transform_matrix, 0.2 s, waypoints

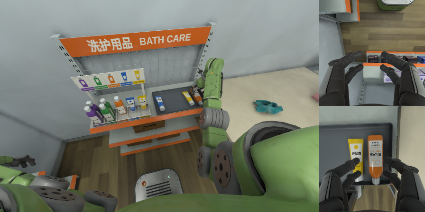R 600 -419 87, 21 -1 -98, -1 -100 1, 55, tips 18 -36 146, 18 36 146, -18 36 146, -18 -36 146. L 286 595 76, 0 0 -100, -100 0 0, 42, tips 19 29 146, 18 -29 147, -18 -29 146, -18 29 147. Base. Camera 105 -15 665, 58 -13 -80, -21 -98 0
right matrix: 0.977 -0.010 0.214 0.600 -0.008 -1.000 -0.011 -0.419 0.214 0.009 -0.977 0.087; gripper: 0.055; thumb: 0.018 -0.036 0.146; index: 0.018 0.036 0.146; middle: -0.018 0.036 0.146; ring: -0.018 -0.036 0.146
left matrix: -0.005 -1.000 0.003 0.286 -1.000 0.005 -0.003 0.595 0.003 -0.003 -1.000 0.076; gripper: 0.042; thumb: 0.019 0.029 0.146; index: 0.018 -0.029 0.147; middle: -0.018 -0.029 0.146; ring: -0.018 0.029 0.147
base: 0.000 0.000 0.000

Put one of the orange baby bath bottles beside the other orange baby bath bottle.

right matrix: 0.978 -0.010 0.206 0.601 -0.010 -1.000 -0.001 -0.435 0.206 -0.001 -0.979 0.082; gripper: 0.056; middle: -0.018 0.036 0.147; ring: -0.018 -0.037 0.147
left index: 0.018 -0.030 0.147
